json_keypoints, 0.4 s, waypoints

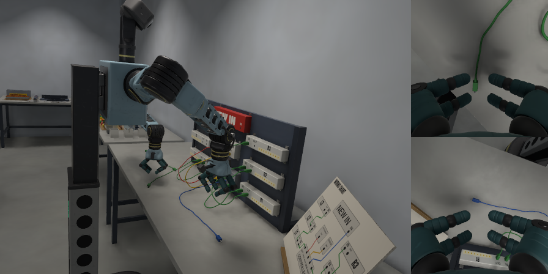R 288 -401 174, 2 1 -100, -30 95 0, 24, tips 19 -20 109, 19 20 109, -19 20 109, -19 -20 109. L 227 142 53, -1 -2 -100, 88 -48 0, 24, tips 19 20 109, 19 -21 109, -19 -20 109, -19 20 109. Base. Camera -184 -1214 589, 44 87 -22, 90 -43 9
{"right": {"points": [285.7, -402.4, 293.6, 294.8, -422.2, 173.5, 281.7, -380.1, 173.7], "thumb": [18.6, -20.2, 108.8], "index": [18.6, 20.1, 108.7], "middle": [-18.6, 20.3, 109.2], "ring": [-18.6, -20.0, 109.1]}, "left": {"points": [228.2, 144.7, 172.7, 246.6, 131.3, 52.8, 207.6, 152.6, 52.6], "thumb": [18.6, 20.0, 109.0], "index": [18.6, -20.6, 108.7], "middle": [-18.6, -20.3, 109.4], "ring": [-18.6, 20.3, 108.9]}, "base": [0.0, 0.0, 0.000]}

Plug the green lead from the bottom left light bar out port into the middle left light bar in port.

{"right": {"points": [285.9, -402.6, 293.3, 295.0, -422.5, 173.2, 281.8, -380.3, 173.4], "thumb": [18.6, -20.7, 108.5], "index": [18.6, 20.3, 108.7], "middle": [-18.6, 20.7, 109.4], "ring": [-18.6, -19.7, 109.0]}, "left": {"points": [214.1, 136.3, 111.6, 230.7, 122.4, -8.5, 192.9, 146.3, -8.2], "thumb": [18.6, 20.4, 109.0], "index": [18.6, -20.4, 108.7], "middle": [-18.6, -20.1, 109.4], "ring": [-18.6, 19.7, 109.0]}, "base": [0.2, 0.0, 0.000]}
